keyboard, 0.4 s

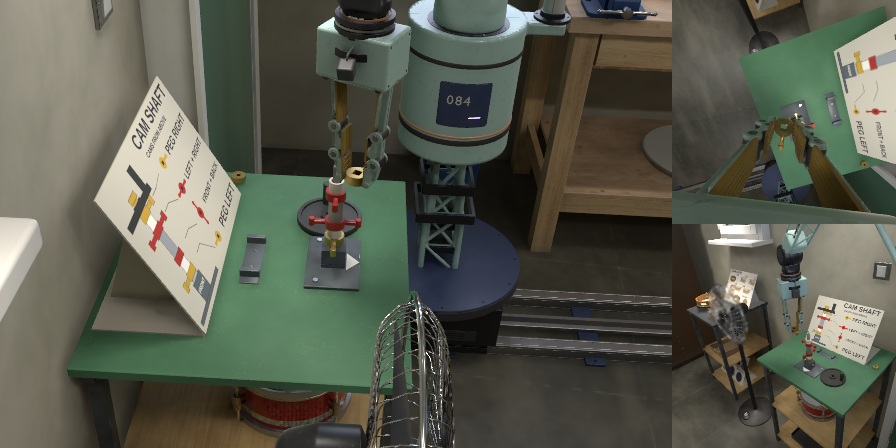R 56 723 1154, 0 100 -2, -88 1 48, 35. Camera 979, 2 59 81, 100 -3 0

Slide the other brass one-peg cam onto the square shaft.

> a24 r19 w52 q21 x34
